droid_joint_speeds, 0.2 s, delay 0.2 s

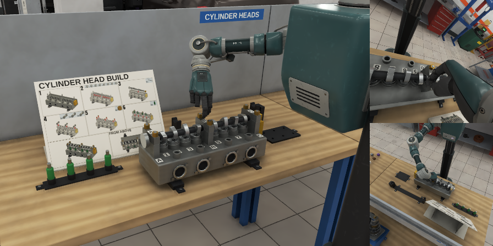R joints 76 12 -89 61 -66 92 76, 506 31 176, -1 -2 -100, -89 46 0, 0, tips 13 55 117, 22 46 122, 9 59 128, -10 43 55, -22 42 50. Torso joints 849. Base. Camera -426 634 640, 79 -45 -42, -48 -88 3

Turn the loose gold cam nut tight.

[0.07, -0.19, -0.04, -0.20, -0.01, 0.33, -0.46, 0.69, 0.001, -0.008, -0.001, 0.001, 0.008, -0.004, -0.012, 0.019, -0.007, 0.000, 0.000, 0.000, -0.002, 0.002, -0.006, 0.001, 0.001, 0.003, 0.02]
